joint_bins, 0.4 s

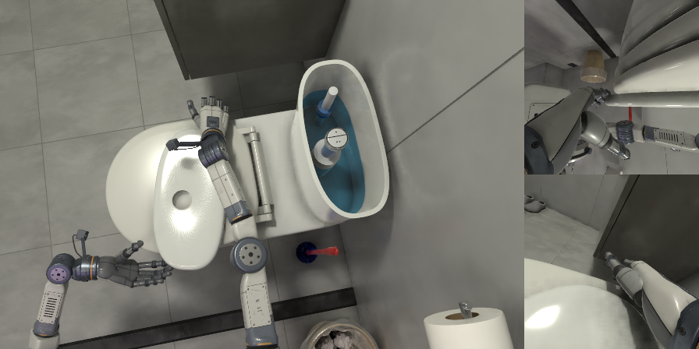R joints 85 7 -80 21 62 -44 38, 729 -141 413, 20 14 -97, 96 -25 16, 0, tips 64 96 80, 23 80 105, 4 85 112, -13 78 105, -32 68 91. L joints 26 44 -21 108 124 -76 149, 377 38 502, 17 -93 33, 51 37 78, 96, tips 15 12 123, 25 -116 120, 3 -109 125, -13 -107 122, -28 -104 102. Torso joints 14. Camera 330 -210 1583, 18 -5 -98, -18 -98 2

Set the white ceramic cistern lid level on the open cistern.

128 128 128 128 128 128 128 0 128 128 128 128 128 128 128 128 128 128 128 128 128 128 128 133 127 127 126 128 127 131 243 128 128 128 126 135 130 128 129 128 128 128 128 128 128 128 128
